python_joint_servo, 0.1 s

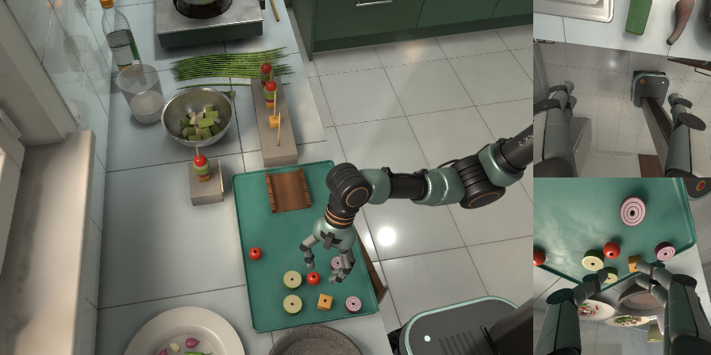R joints 17 6 96 23 -98 -134, 550 -199 86, 23 29 -93, -76 65 2, 39, tips 0 -29 145, 12 27 147, -12 27 147. L joints -21 136 122 -59 49 -61, 411 362 278, 0 0 -100, 0 -100 0, 126, tips 0 75 145, 12 -74 147, -12 -74 147. Torso joints 775. Base. Camera 734 153 1014, -10 -56 -82, -97 23 -3
right.servo_j([0.295, 0.097, 1.681, 0.397, -1.719, -2.335])
right.gripper.move(0.039)
right.move_thumb(0.000, -0.029, 0.145)
right.move_index(0.012, 0.027, 0.147)
right.move_middle(-0.012, 0.027, 0.147)
left.servo_j([-0.364, 2.377, 2.129, -1.038, 0.852, -1.060])
left.gripper.move(0.126)
left.move_thumb(0.000, 0.075, 0.145)
left.move_index(0.012, -0.074, 0.147)
left.move_middle(-0.012, -0.074, 0.147)
torso.move(0.775)
base.move(0.000, 0.000, 0.000)

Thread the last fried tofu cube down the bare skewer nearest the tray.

right.servo_j([0.321, -0.012, 1.611, 0.309, -1.712, -2.486])
